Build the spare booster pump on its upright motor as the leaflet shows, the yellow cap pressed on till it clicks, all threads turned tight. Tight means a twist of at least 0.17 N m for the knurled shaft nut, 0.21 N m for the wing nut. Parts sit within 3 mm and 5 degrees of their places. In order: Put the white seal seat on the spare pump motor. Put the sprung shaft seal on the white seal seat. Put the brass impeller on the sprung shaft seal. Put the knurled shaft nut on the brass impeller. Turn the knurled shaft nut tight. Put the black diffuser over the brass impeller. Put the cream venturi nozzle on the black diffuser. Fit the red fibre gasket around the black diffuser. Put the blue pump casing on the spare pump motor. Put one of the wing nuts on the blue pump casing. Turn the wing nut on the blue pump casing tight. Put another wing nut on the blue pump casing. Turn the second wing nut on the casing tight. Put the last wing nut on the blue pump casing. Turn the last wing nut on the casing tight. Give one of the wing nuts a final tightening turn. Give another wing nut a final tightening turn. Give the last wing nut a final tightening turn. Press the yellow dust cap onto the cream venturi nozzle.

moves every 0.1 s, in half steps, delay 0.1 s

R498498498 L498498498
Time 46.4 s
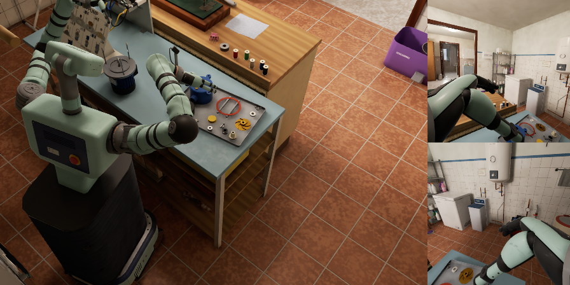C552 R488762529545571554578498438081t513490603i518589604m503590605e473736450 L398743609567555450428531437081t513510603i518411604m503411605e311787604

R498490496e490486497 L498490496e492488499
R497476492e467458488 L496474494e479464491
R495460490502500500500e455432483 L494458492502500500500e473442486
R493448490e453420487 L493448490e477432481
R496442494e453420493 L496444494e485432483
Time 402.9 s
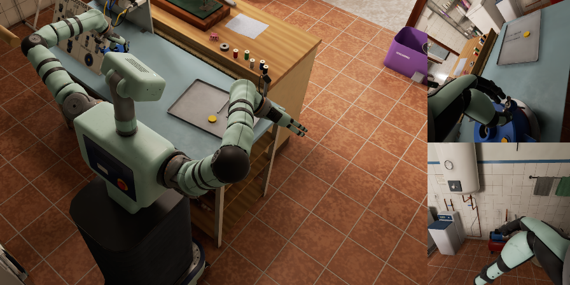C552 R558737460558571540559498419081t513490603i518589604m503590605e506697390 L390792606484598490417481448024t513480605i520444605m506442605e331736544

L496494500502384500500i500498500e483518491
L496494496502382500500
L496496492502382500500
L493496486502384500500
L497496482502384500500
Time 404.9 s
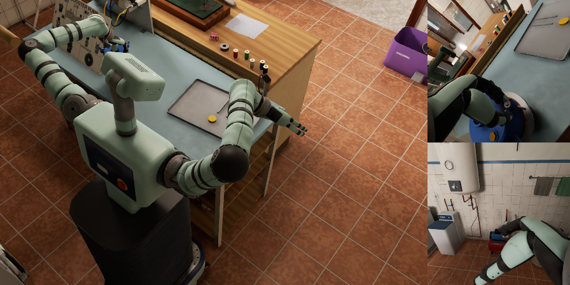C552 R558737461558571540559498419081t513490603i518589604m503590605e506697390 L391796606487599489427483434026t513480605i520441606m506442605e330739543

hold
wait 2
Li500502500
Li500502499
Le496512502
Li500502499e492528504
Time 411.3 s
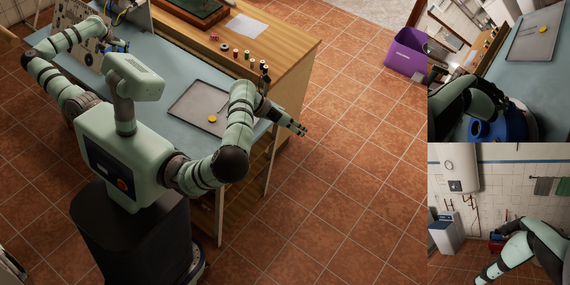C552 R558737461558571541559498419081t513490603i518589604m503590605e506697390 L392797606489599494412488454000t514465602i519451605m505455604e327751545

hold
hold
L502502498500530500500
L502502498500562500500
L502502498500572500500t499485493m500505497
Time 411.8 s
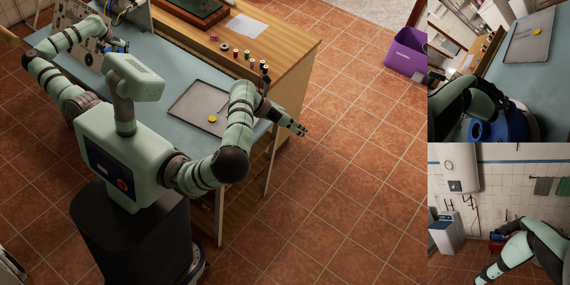C552 R558737460558571541559498419081t513490603i518589604m503590605e506697390 L392797606488599496406488469000t515465602i519450606m505456603e329753547

L502502496500572500500i499512495m500503498
L502502496500572500500t497484493i499513495m500500501
L502500498500572500500
L502500498500558500500i499512496m500502499
L502502498500542500500
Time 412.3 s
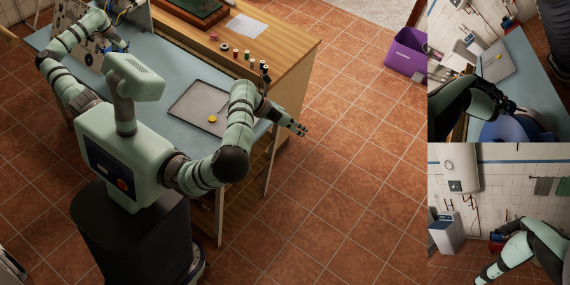C552 R558737460558571541559498419081t513490603i518589604m503590605e506697390 L392797606489599504407488534000t517465603i519450606m505458603e338761556

L502502498500524502500
hold
Lt494484493
hold
L500502498500504500500
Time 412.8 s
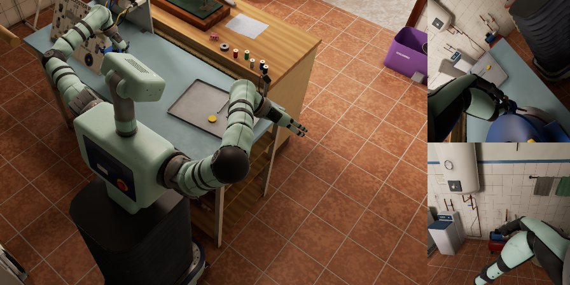C552 R558737460558571541559498419081t513490603i518589604m503590605e506697390 L392797606489599506413488547000t518465603i520450606m505460601e340762558

L500502498500524500500
L500502498498542500500t493484492i498511496
L502502498498530500500
hold
hold
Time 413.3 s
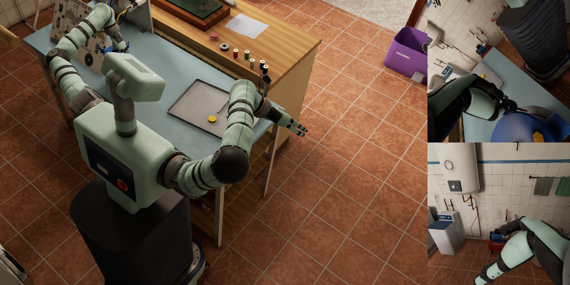C552 R558737460558571541559498419081t513490603i518589604m503590605e506697390 L393797606491599508424488564000t518465603i520450606m505460601e344763560

L500496498500500500500t491484492
hold
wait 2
L500496498500500500500
Lt490484492i499511496
hold
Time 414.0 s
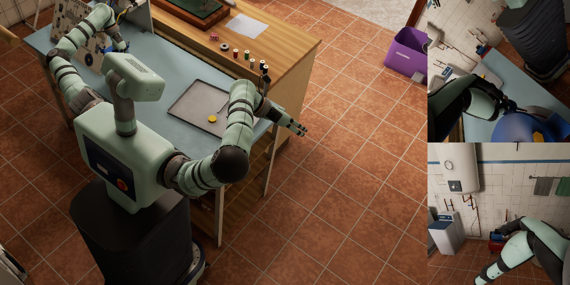C552 R558737461558571540559498419081t513490603i518589604m503590605e506697390 L392797606491599508423488563000t518465603i519450606m505460601e343763560

hold
L502496498500498500500t492485493
L500498498500488500500t495493497i500505498
L500502498500474502500t500500499i500499500
L500502498500464502500t500501500m500499500
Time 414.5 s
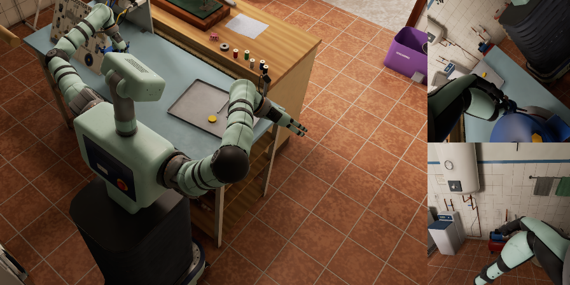C552 R558737461558571540559498419081t513490603i518589604m503590605e506697390 L392797606490599507417488555000t517466603i520449606m505460601e341762558

L498502498500458500500t500502500i499498500m500498500
L498500498500458500500t500502500i500497500m500497500
L498498498500464500500t501504500i500496500m500496500
L496488494500478500500t499512502i500492500m501487503
L496478492t497515502i500494500m501486504
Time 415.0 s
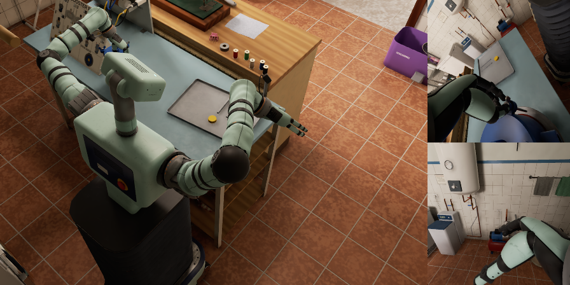C552 R558737461558571540559498419081t513490603i518589604m503590605e506697390 L392797606488599504404487525009t517471603i520444606m505454602e336759554

L497470492m500489503
L500468496t497504500i500500499m500494501
L500478496m500497501
L500490496t499499500
hold
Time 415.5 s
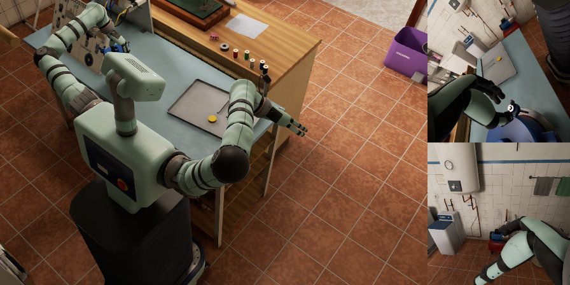C552 R558737461558571540559498419081t513490603i518589604m503590605e506697390 L392791606488599503404487525026t513480604i519442605m506442605e335755553

hold
L500486502500492498500t500498500i501501500m500501500
L500476506500484498500t500496499i500501500m500503499
L503478510500476500500t500499500m500501500
L503484512500468500500t500496499i500501500m500502499
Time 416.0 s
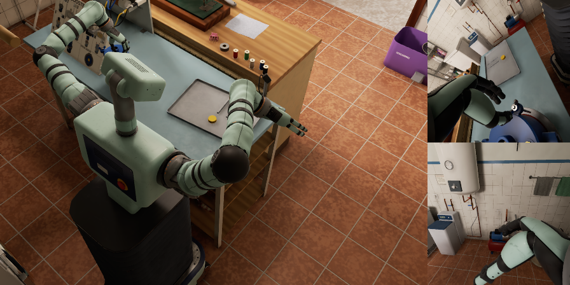C552 R558737461558571540559498419081t513490603i518589604m503590605e506697390 L392788607488599502402488514022t513478604i520443605m506444605e335753553

L501490514500464500500t501490498i500504499m499505499
L501492514500464500500t499500500i500499500m500501500
L503494514500466500500t499504501i500499501m500498501
L503492514502466500500
L501492516502464500500t500503501
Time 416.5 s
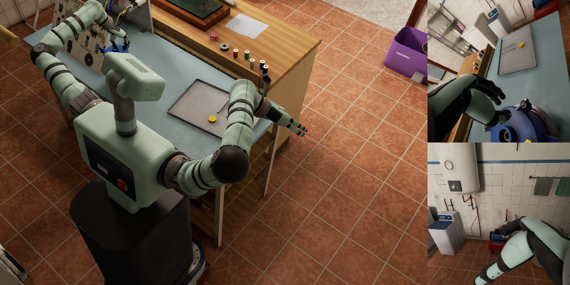C552 R558737461558571540559498419081t513490603i518589604m503590605e506697390 L392787612488599497403488480021t513477604i520443606m505444605e334749551

L501494514500464500500
L501496514500466500500
L503496514502466500500
L503496514502464500500
L501494516502464500500
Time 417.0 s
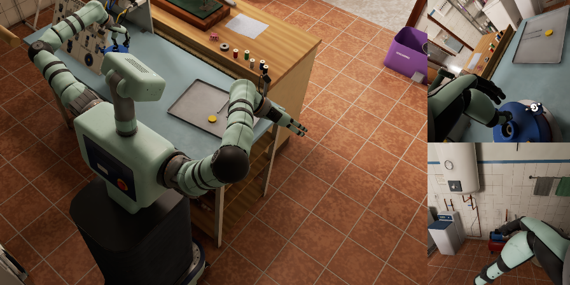C552 R558737461558571540559498419081t513490603i518589604m503590605e506697390 L393786617490599493416488448023t513478605i520443606m505443605e334746551

L501494516500464500500
L503496514500466500500
L503498514502466500500
L501498514502464500500
L501496514500464500500
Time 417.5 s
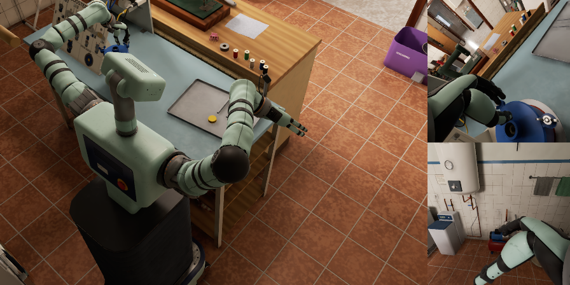C552 R558737461558571540559498419081t513490603i518589604m503590605e506697390 L393786622492599490438488422023t513478605i520443606m505443605e335745552

L501496514500466500500
L501498514502466500500
L503498514502464500500
L503498514500464500500
L501498514500466500500
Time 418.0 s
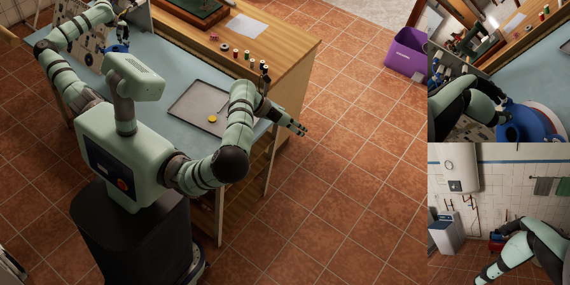C552 R558737461558571540559498419081t513490603i518589604m503590605e506697390 L394787626496599488468487406023t513478605i520443606m505443605e338748555

L501500514502466502500
L501500514502464502500
L501500514500464500500
L503500512500464500500
L501502514502466500500
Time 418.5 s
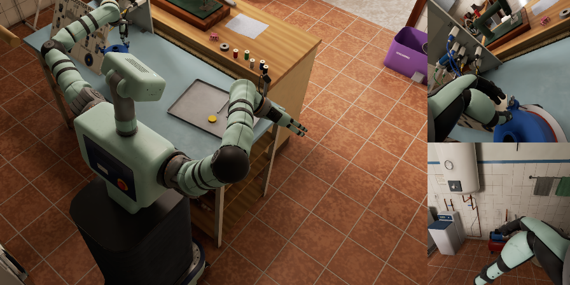C552 R558737461558571540559498419081t513490603i518589604m503590605e506697390 L394788631500599487502487401023t513478605i520443606m505443605e343752560

L501504512502468500500
L501508508500474500500
L500510506500482502500
L500506502500490502500
hold
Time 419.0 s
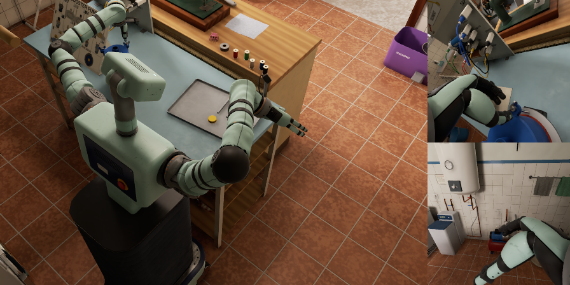C552 R558737461558571540559498419081t513490603i518589604m503590605e506697390 L395790634503599488523487404023t513478605i520443606m505443605e348754563

hold
L500512496
L500526496
L500530496
L500526496t500497500i500504500m500503500
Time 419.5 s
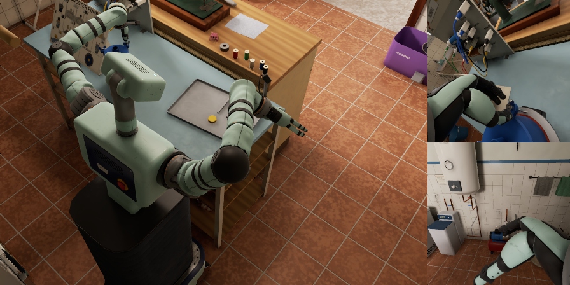C552 R558737461558571540559498419081t513490603i518589604m503590605e506697390 L394796634502599488523487404023t513478605i520443606m505443605e347756562

L500514498t500494500i500506500m500505500
Li500506500m500505500
Lt500495500i500507500m500505500
Lt500495500i500507500m500505500
Lt500500499i500507500m500501500
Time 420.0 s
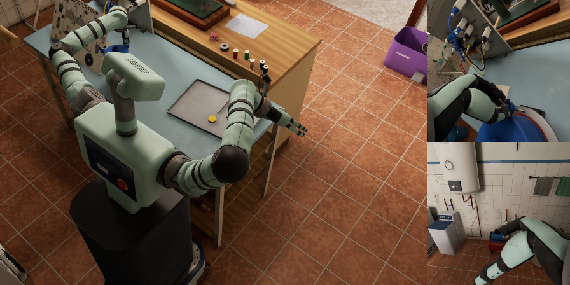C552 R558737461558571540559498419081t513490603i518589604m503590605e506697390 L394798634502599488523488404011t513473605i520451606m506448606e347757562

Lt500495498i499504498m500504498
Lt501486495i498507496m499507496
Lt502479492i498510495m499511495
Lt503478492m499511495
L500496496500504500500t504479492
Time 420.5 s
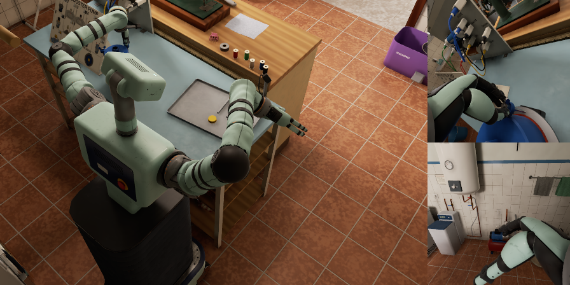C552 R558737461558571540559498419081t513490603i518589604m503590605e506697390 L394798634502599488523488404008t512471604i521452605m505448606e347757562

L500496496500522500500t504480492i497510496m500512494
L500498498500540500500t504481492m500513493
L500498498500530498500
Li497512495m499506497
L500498498
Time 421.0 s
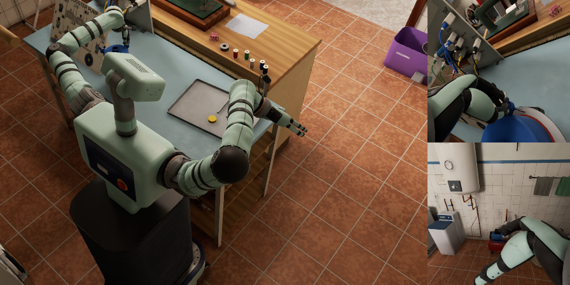C552 R558737460558571541559498419081t513490603i518589604m503590605e506697390 L394798634501599488503488401005t513469604i520452606m505452604e345756561

hold
L500498498500506502500
L498500498500532500500
L500500498500558500500t501486494m500507497
L500502498500570500500
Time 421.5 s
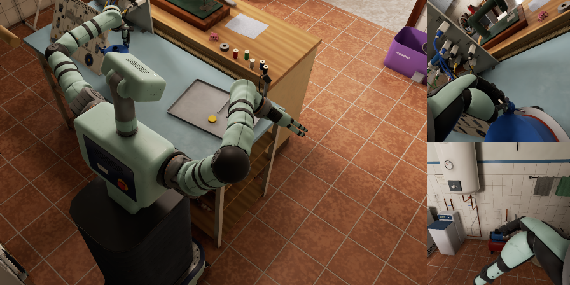C552 R558737460558571540559498419081t513490603i518589604m503590605e506697390 L394797634497599488480487403000t514464602i520451606m504454604e343757560

L500502498500572500500
L500502498502572500500
L500502498502570500500
L500502498500550500500
L500502498500528500500t498486494m501501500
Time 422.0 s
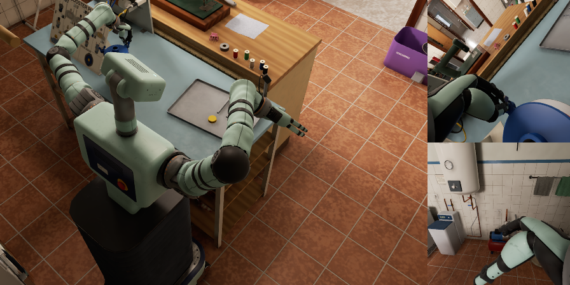C552 R558737460558571541559498419081t513490603i518589604m503590605e506697390 L394797634491599492427488432000t516465602i520450606m504459601e345761561

L500502498500514500500
Li498515494m500498501
hold
hold
L502502496500532500500t497486494i497514495m500502499
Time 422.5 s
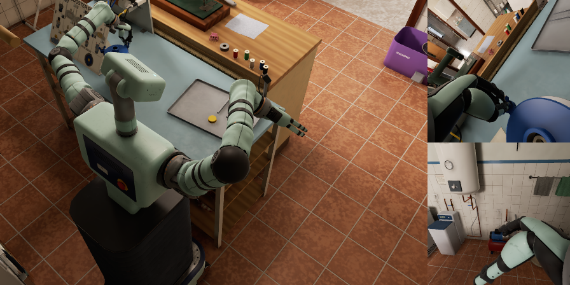C552 R558737460558571541559498419081t513490603i518589604m503590605e506697390 L394797634491599493424488437000t516465602i521450606m504457602e345762561

L502502496500562500500
L502502498498572500500
L502502498498574502500
L504502496500574502500
L502502496500572500500
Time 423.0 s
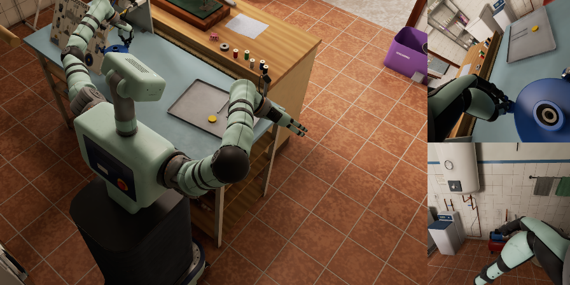C552 R558737461558571540559498419081t513490603i518589604m503590605e506697390 L395797635488599500401488495000t517465603i520450606m505460601e359765568

L500502496500560500500
L500502496500544502500t494485493
L500502496500524502500
Lt491485493i498514495
hold
